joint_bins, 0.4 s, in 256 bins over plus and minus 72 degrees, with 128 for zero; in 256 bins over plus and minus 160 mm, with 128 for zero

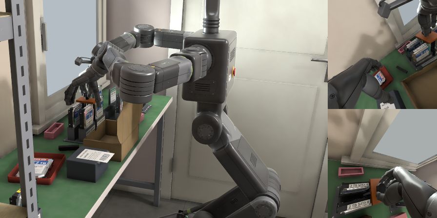R joints 95 -3 -98 78 -120 96 -68, 517 69 946, 0 1 -100, 86 -52 -1, 25, tips 16 28 124, 21 68 125, 4 68 124, -13 64 122, -27 66 110. L joints 89 79 -82 134 60 -75 63, 401 300 992, 0 0 -100, -100 -7 0, 92, tips 15 7 124, 21 -100 125, 4 -101 125, -13 -101 121, -27 -97 106. Torso joints 290. Base. Camera -247 1502 1452, 26 -91 -33, -96 -29 5

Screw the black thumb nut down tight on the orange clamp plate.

124 110 132 90 138 149 157 28 127 129 127 128 128 128 128 128 128 128 128 128 128 128 128 128 128 128 128 128 128 128 245 128 128 128 128 128 128 128 128 128 128 128 128 128 128 128 128 128 128 128
